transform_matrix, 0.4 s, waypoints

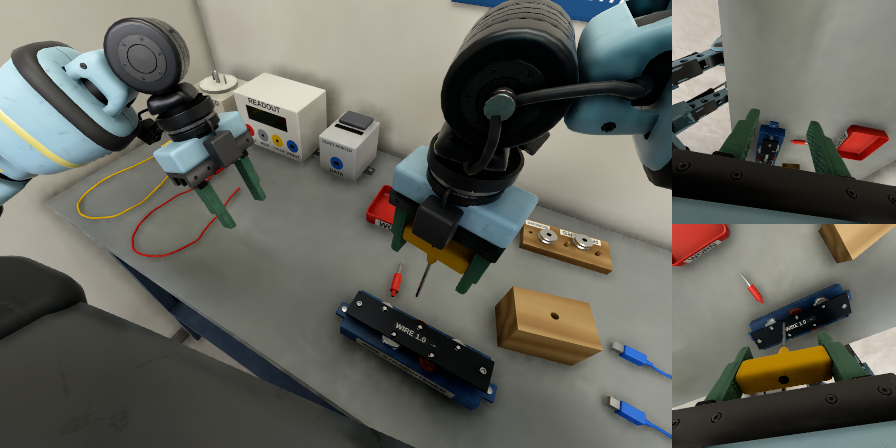R 396 -6 190, 0 -1 -100, -36 -93 1, 75. L 419 270 155, -7 -34 -94, 98 -18 -1, 56. Base. Camera 175 27 483, 61 23 -76, 36 -93 0
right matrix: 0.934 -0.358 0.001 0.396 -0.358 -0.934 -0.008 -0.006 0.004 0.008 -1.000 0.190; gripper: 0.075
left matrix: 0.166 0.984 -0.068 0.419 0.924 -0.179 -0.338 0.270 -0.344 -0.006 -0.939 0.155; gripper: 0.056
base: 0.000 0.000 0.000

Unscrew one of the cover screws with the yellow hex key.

right matrix: 0.471 -0.882 0.008 0.381 -0.882 -0.471 -0.009 0.061 0.012 -0.003 -1.000 0.165; gripper: 0.064
left matrix: 0.166 0.984 -0.067 0.419 0.924 -0.179 -0.338 0.270 -0.345 -0.006 -0.939 0.156
